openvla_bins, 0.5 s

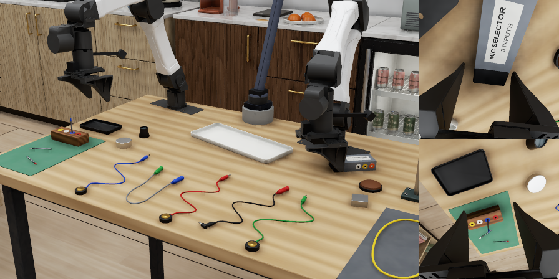R -327 -128 1635, 3 96 28, 78 16 -60, 75. L 326 57 1427, 4 94 33, 9 32 -94, 75. Camera 597, -1 -93 -37

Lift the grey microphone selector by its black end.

128 128 128 128 128 128 255 129 123 129 131 128 126 129
